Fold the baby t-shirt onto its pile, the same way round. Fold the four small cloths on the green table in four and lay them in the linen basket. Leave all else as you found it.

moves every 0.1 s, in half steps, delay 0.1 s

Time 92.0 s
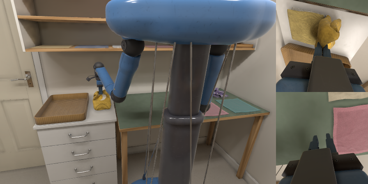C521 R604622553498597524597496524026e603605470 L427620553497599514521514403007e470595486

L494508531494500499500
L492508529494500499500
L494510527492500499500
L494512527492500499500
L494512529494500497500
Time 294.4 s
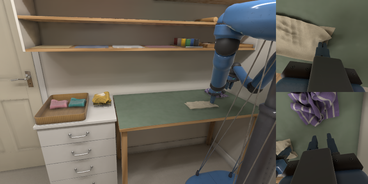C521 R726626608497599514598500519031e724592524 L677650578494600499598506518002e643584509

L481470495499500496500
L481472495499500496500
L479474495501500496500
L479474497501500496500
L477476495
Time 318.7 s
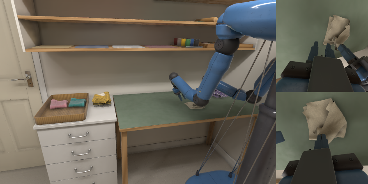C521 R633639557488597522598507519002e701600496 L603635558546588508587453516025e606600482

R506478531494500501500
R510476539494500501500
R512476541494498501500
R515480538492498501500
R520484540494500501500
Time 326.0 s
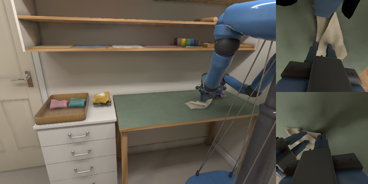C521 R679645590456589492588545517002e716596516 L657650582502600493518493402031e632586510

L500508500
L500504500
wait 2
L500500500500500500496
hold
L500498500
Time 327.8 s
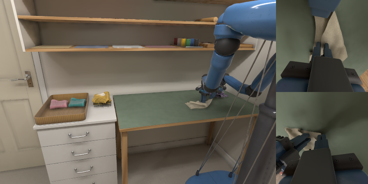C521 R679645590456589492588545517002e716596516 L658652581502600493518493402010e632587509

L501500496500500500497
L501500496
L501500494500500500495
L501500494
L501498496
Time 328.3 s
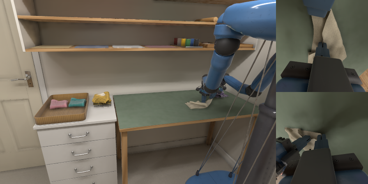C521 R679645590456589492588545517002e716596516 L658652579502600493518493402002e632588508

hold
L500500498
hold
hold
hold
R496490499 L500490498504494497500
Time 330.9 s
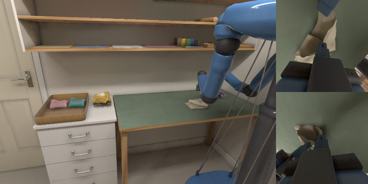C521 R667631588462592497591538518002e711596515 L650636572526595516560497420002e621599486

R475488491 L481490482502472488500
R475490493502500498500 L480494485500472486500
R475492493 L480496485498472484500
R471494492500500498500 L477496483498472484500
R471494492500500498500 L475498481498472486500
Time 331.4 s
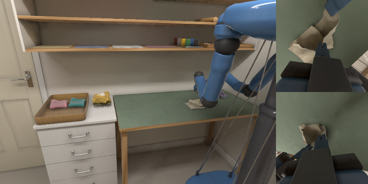C521 R660629586464593499591536518002e708596515 L644634567534591524578487439002e617602477

R470494490 L477498481498470484500
R473496492500500498500 L477498483498470484500
R473498492502500498500 L480500485498472486500
R473502492502500498500 L479504483496476486500
R474504489500500498500 L481506482494478487500
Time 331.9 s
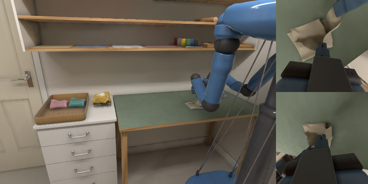C521 R652628584466594499592534518002e705595515 L638634563539587531589474462002e616603467

R475508491498500498500 L482510484492478487500
R475512491500500498500 L482514484492480487500
R475514491500500498500 L482520484494480487500
R475516491500500498500 L484520484494478487500
R477516491500500498500 L484520484492478487500
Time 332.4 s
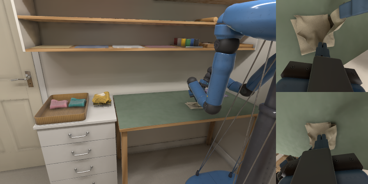C521 R645631582467595498593532518002e702595515 L633638559543584534590462480002e615603462

R481516491500500498500 L484518488492480487500
R483516492498500498500 L486518488495486491500
R481516493 L486518490495488493500
R483514494498498498500 L488518490495490493500
R485514494496498499500 L488516490495492493500
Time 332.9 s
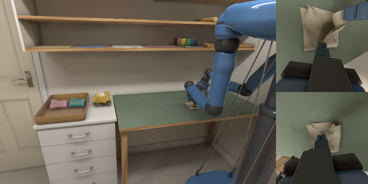C521 R639636579469595496593531518002e699594515 L629643555546581535587451498002e616603456

R485514494 L489516491495490493500
R487514496498500500500 L491516493495490495500
R494510497 L495510497497494496500
hold
hold
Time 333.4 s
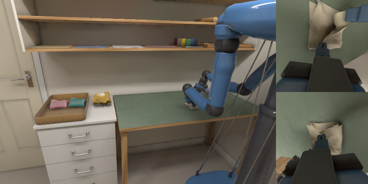C521 R636639578469595494593531518002e698593515 L627647554548580536585447505002e616603455

hold
hold
hold
R502498502
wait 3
R494502499 L494502497498500498500
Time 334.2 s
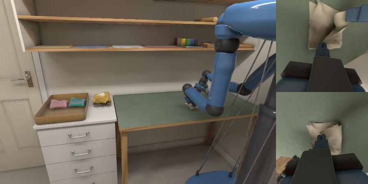C521 R637639578469595494593531517002e698593515 L627647554548580536585447505002e616603455

R487504496 L487504496497500496500
R483502496 L485504496495498497500
R484502498 L485502496495498495500
R483502496 L485504496
R485502496 L487504496497500496510
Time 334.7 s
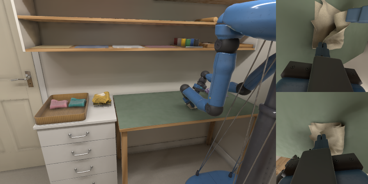C521 R632641578470595494593531517002e696593516 L623648553551579534583444507002e616603457

R492500499 L494502497497498496508
L498498498498498498514
hold
L500496500
hold
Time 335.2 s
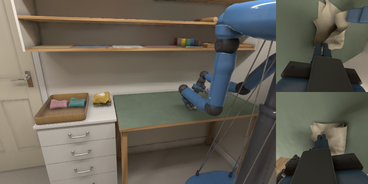C521 R631641578469595495593531518002e696592516 L622648553552579533582443509016e616603458

R500500498
L498500500
L496500499
L494498499
L494496499
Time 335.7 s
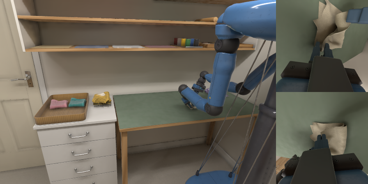C521 R631641577469595494593531518002e696592516 L622648553552579533582443508016e616603458

L492492499
L490490497
R502496502 L483484496
R505494503 L477480495
R507490505 L477478495
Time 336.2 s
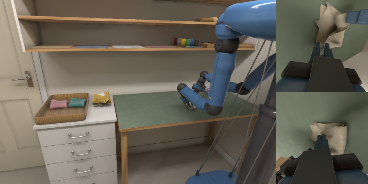C521 R632640578469595495593531518002e696592516 L617644552552579533582443508016e616603458

R509488505 L482478499500500502503
R508490503 L485484508495502505500
R508492503 L486492518491502507506
R505492503 L484494531486502512500
R503494504 L479492539480502517503
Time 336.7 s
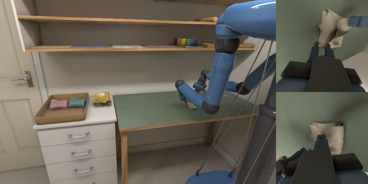C521 R634637579469595495593531518002e697592517 L613640556547584527585449511022e613603466

R502498502 L478490542480502519500
L480490533484502516500
L487492524488502512500
L492496515491500507500
L495498507
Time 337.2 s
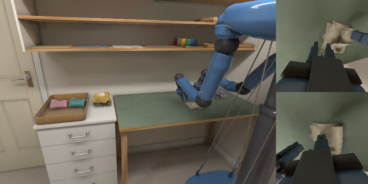C521 R634637579469595494593531518002e697592517 L609639564536592514591462515025e610601480

L498498502
hold
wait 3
R504500499499500504500 L502506502497500508496
R508500499499500506500 L506512503494500515491
R512500500497500510500 L511514505492502517500
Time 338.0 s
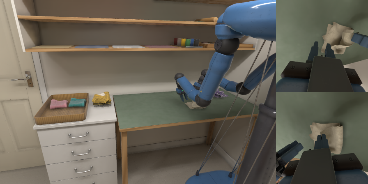C521 R635637579468594494593533517002e698593516 L608639565531594512593467517025e610600482

R514500502498500514500 L509514505492502517489
R514502502498500514500 L509514505493500519500
R512500500498500512500 L509514505493498519497
R508500501497500508500 L509514505494500517500
R506500501499500506500 L507514505494500517495
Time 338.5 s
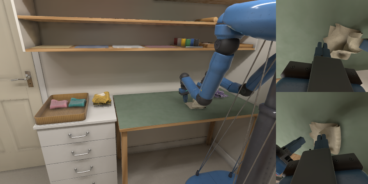C521 R638637579458590492589543517002e702595515 L611643566516599506597483518004e612600485

R502500500 L507514505492500517500
L509516505492500517500
L508522503
L506526501
L502524498500500500500
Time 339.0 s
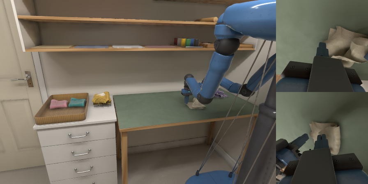C521 R639638579455589492587546517002e703595514 L613649567502600500598498518000e615599488

L500520498
L500514500
L500506500
L500502500
L500502500
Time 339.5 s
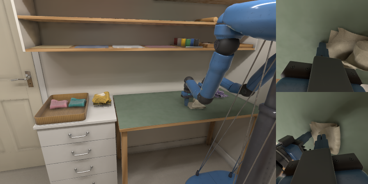C521 R638638579455589492587546517002e703595514 L613653567502600500598498518000e615599487

L501500504
L499500508
L498500512
L496500517
L497500519
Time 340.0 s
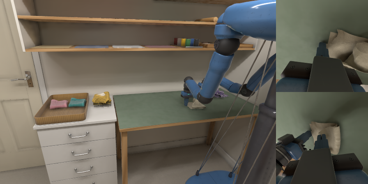C521 R638638579455589492587546517002e703595514 L613653569502600500598498518000e615598490

L497500519
L496500517
L497500519
L499500518
L498498516
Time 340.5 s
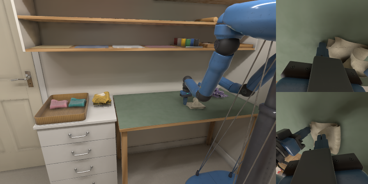C521 R638638579455589492587546517002e703595514 L612653574502600500598498518000e614596494

L498500516
L498500514
L497500510
L499498506
L500494502
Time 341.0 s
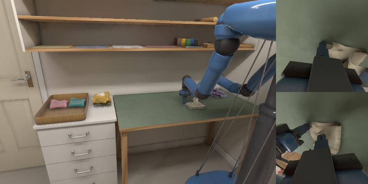C521 R638638579455589492587546517002e703595514 L612653578502600500598498518000e614595498

L500488500
L494476497501500494500
L487466492504500485500
L475456481505500477500
L464448475505500475500
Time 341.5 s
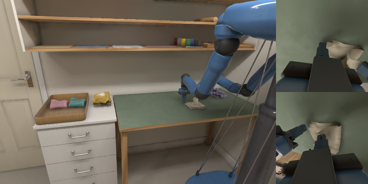C521 R639638579455589492587546517002e703595514 L610647577510600502598490518000e611595496

L459454467504500473500
L459466465505500475500
L475480479502500486500
hold
L500500500500500500500
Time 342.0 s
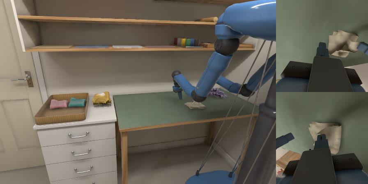C521 R638638579455589492587546517002e703595514 L601638570529596506594471518000e606597492

hold
L498500500500500500510
R494500497503500494500 L487498496502500500506
R487500492506500487500 L475494491504500499509
R480500489509502481500 L462492485508498499500
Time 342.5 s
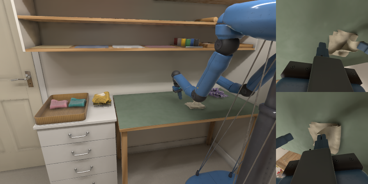C521 R638638579458591493589542517002e701595514 L599637570529596507594471517000e605597491

R476502489512502474500 L449490483512498498513
R474504489514502472500 L445488482512498500500
R476506489514502472500 L445488482512498500518
R477508491512502472500 L445490482512498500500
R479512493512502472500 L445488482512498500504
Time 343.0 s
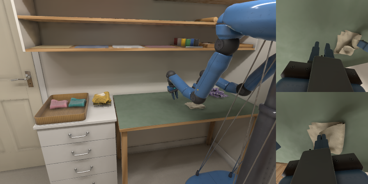C521 R631639576482598505597517519002e692592513 L584635565529594518593468516020e602598485

R481514495514502472500 L451490483510500499500
R481514495514502474500 L458492486508500499500
R481514497514502474500 L468494490506498501500
R482516499514502472500 L479494493504498501500
R484516500514502472500 L489496495502500500500
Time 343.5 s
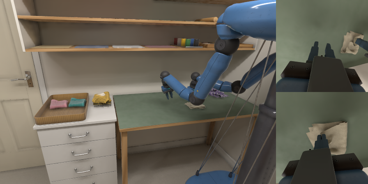C521 R626643575509598518598488517002e680587514 L573632562529592526593466514024e599599483

R484516500512502472500 L496500499500500500503
R486514502511502474500 L500500500
R488512502511500478500
R492510501508500485500
R494506501505500491500
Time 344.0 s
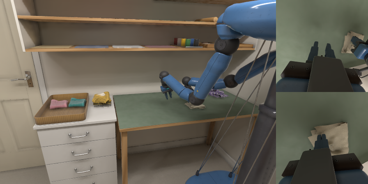C521 R622648575532590528592463513002e667576516 L572632561529592526593466514027e599599483

R498502500503500495500
hold
hold
R499500504502500502500
R495500507504500501500
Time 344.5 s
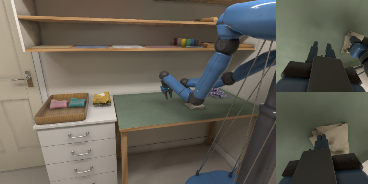C521 R621648576535589530591460512002e665574517 L572632561529592526593466514027e599599483

R493500511508498503500
R492498513511496505500
R493500511511496505500
R493502509510498503500
R495504507508500501500
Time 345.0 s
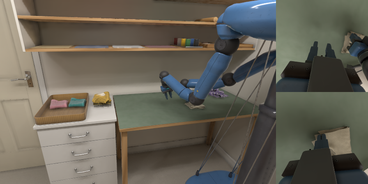C521 R619649579532587539592462511002e665575515 L572632561529592526593466514027e599599483

R497502505506498501500
hold
R500500500
hold
hold
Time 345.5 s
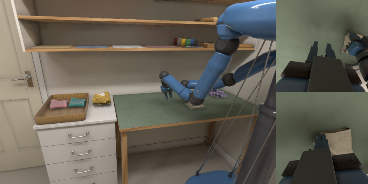C521 R618649580531586541592462510002e665576515 L572632561529592526593466514027e599599483

R500502498
R499504496500500500509
R499502496
R500500498500500500516
R500498500
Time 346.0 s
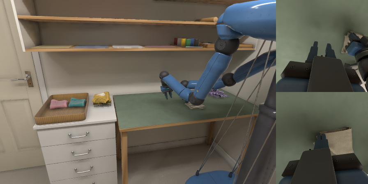C521 R618649579531586541592462510007e665576515 L572632561529592526593466514027e599599483

R500496500
hold
hold
R498500498499500508500
R494498497498498514500
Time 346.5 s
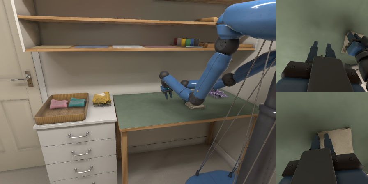C521 R618649579529587541593464511018e667577514 L572632561529592526593466514027e599599483

R492498497496496517500
R490498497495496519500
R488494498497496519500
R486488498497496519500
R481474497497498519500
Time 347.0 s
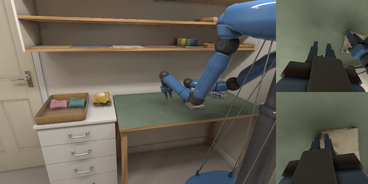C521 R615648578511591539597481515018e674584512 L572632561529592526593466514027e599599483

R477460495497498519500
R477456495496496517500
R483458494496496517500
R501466492494498513500
R521472489493498509503
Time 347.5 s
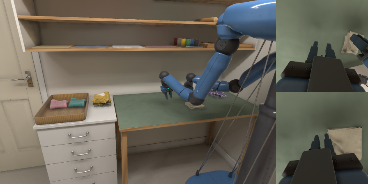C521 R610637577496594535598498518018e678587510 L572632561529592526593466514027e599599483

R538466483491498509500
R549460477488498512504
R555462478488498512500
R560472479489498510500
R562480481491498507500
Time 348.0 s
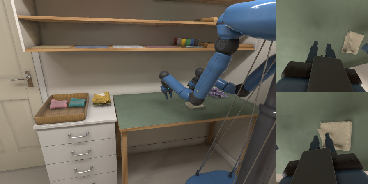C521 R622628572486595527598509520022e688593507 L572632561529592526593466514027e599599483

R564484481495498507500
R564486483497500505500
R566486483495500505503
R570488484495498505500
R571492486497500505504
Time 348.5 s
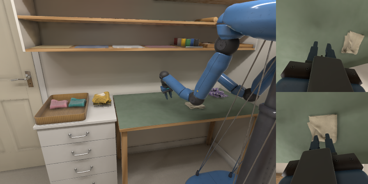C521 R640623566479595522597516520022e701599501 L572632561529592526593466514027e599599483

R565496489497500505500
R557496492496498503500
R544498494496500503500
R530500496
R516500498
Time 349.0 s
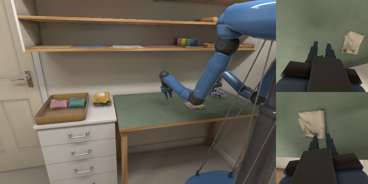C521 R656622564475595518596521520026e712602494 L572632561529592526593466514027e599599483

hold
hold
hold
B500497495
B501488482
B502476464
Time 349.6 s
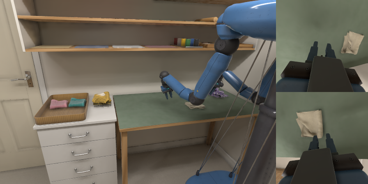C521 R660622564477595519596520518026e715602493 L575632564530592526593466512027e602599485

B502467450
B502462443
B502463445
B502471455
B501482471
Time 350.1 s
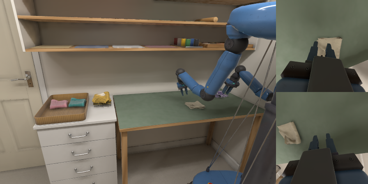C521 R701623569479595523598521500026e737602490 L617632584533592519594467495027e624599500

L487502496 B500494489
hold
hold
hold
hold
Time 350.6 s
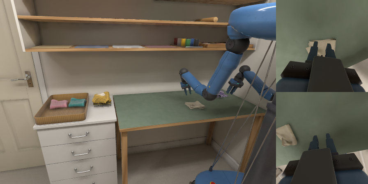C521 R705622568481595524598520497026e743602487 L622632586535592518594466492027e631599503

hold
hold
hold
hold
hold
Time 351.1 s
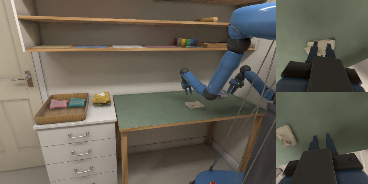C521 R706622568481595524598521497026e743602487 L623632586535592518594466491027e631599504

R507498505 L519494505501502504500
R516496510500502500500 L540486511501506506500
R525494517500502498500 L559480516501510510500
R529492520499502496500 L572476520502510514500
R529492522499502496500 L578474521502512514500
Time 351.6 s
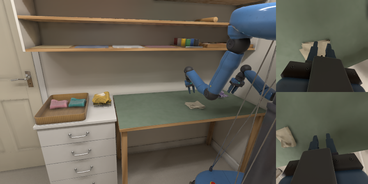C521 R710621571482595524598520496026e743602489 L633629589530594517595472486027e633599505

R529492522500504498500 L576476522502512512500
R527492522500504498500 L574478522502512512500
R529492522499502496500 L574478520502512514503
R529492522499502496500 L572480520502512514500
R529492522500502498503 L570482522502512514500
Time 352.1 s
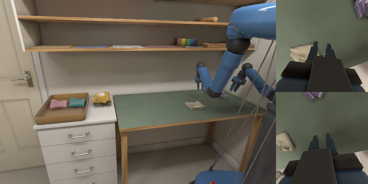C521 R719619578486596523598517493026e744600495 L656622595518597516596487474030e643596512

R529492522502502498500 L568486523502514512500
R529492522501504496500 L566488521500516512500
R527492522 L564488521499520510500
R529492522500502498500 L564490521497526508500
R529490522499502496500 L561492520495530509500
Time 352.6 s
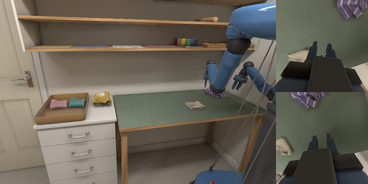C521 R727617584488596524599514491029e745599500 L674619601509599514590497457030e652591521

R529492522499504496500 L561492520497532506500
R529492520 L560492522497530506500
R529492520500502498500 L558492522497530508500
R529492522499504496500 L557492520497530508500
R529490522 L555492520495530507500
